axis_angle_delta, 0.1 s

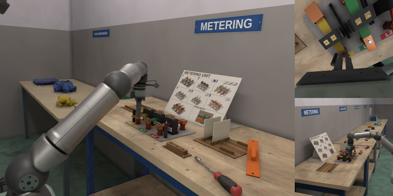R 593 247 67, 0 0 -100, -45 -89 0, 9. Base. Camera -48 -696 385, 58 79 -21, 81 -59 4

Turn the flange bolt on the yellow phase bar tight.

position: -0.1 -0.1 0.0; rotation: 0.00 0.00 -1.00 19.0; gripper: 0.0
base: 0.0 0.0 0.0
